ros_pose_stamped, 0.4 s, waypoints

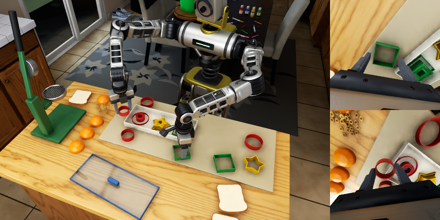R 525 -203 1016, 0 0 -100, -84 54 0, 53. L 559 147 993, 0 0 -100, -76 -65 0, 78. Base. Camera 1139 438 1843, -60 -39 -69, -54 84 -1
right_pose: {position: {x: 0.5253, y: -0.2030, z: 1.0163}, orientation: {x: -0.479, y: 0.878, z: -0.001, w: 0.001}}
right_gripper: {position: 0.0534}
left_pose: {position: {x: 0.5587, y: 0.1469, z: 0.9931}, orientation: {x: -0.908, y: 0.420, z: -0.002, w: 0.000}}
left_gripper: {position: 0.0779}
base: {forward: 0.0000, left: 0.0000, turn_left: 0.000}

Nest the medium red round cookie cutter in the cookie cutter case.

right_pose: {position: {x: 0.4950, y: -0.1475, z: 1.0158}, orientation: {x: -0.480, y: 0.878, z: 0.002, w: 0.001}}
right_gripper: {position: 0.0432}
left_pose: {position: {x: 0.5586, y: 0.1470, z: 0.9930}, orientation: {x: -0.908, y: 0.420, z: -0.002, w: 0.000}}
base: {forward: -0.0001, left: 0.0000, turn_left: 0.000}
